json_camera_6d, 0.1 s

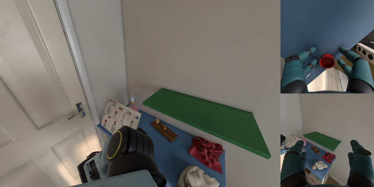R 335 148 -69, 12 -37 92, 98 -9 -16, 112, tips 19 -66 131, 19 66 131, -19 66 131, -19 -66 131. L -3 463 714, -3 88 47, 5 47 -88, 56, tips 19 36 131, 19 -36 131, -19 -36 131, -19 36 131. Base. Head 79 28. Camera 762, 0 -88 -47
{"right": {"position": [0.335, 0.148, -0.069], "rotation": [-0.143, -0.923, -0.357, 0.983, -0.091, -0.160], "gripper": 0.112, "thumb": [0.019, -0.066, 0.131], "index": [0.019, 0.066, 0.131], "middle": [-0.019, 0.066, 0.131], "ring": [-0.019, -0.066, 0.131]}, "left": {"position": [-0.003, 0.463, 0.714], "rotation": [0.998, 0.006, 0.058, 0.049, 0.468, -0.882], "gripper": 0.056, "thumb": [0.019, 0.036, 0.131], "index": [0.019, -0.036, 0.131], "middle": [-0.019, -0.036, 0.131], "ring": [-0.019, 0.036, 0.131]}, "base": [0.000, 0.000, 0.000], "head": [1.382, 0.492]}

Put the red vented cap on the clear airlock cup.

{"right": {"position": [0.336, 0.148, -0.069], "rotation": [-0.144, -0.923, -0.357, 0.983, -0.091, -0.160], "gripper": 0.112, "thumb": [0.019, -0.066, 0.131], "index": [0.019, 0.066, 0.131], "middle": [-0.019, 0.066, 0.131], "ring": [-0.019, -0.066, 0.131]}, "left": {"position": [-0.003, 0.463, 0.714], "rotation": [0.998, 0.006, 0.058, 0.049, 0.468, -0.882], "gripper": 0.033, "thumb": [0.019, 0.024, 0.131], "index": [0.019, -0.025, 0.131], "middle": [-0.019, -0.025, 0.131], "ring": [-0.019, 0.025, 0.131]}, "base": [0.000, 0.000, 0.000], "head": [1.382, 0.492]}
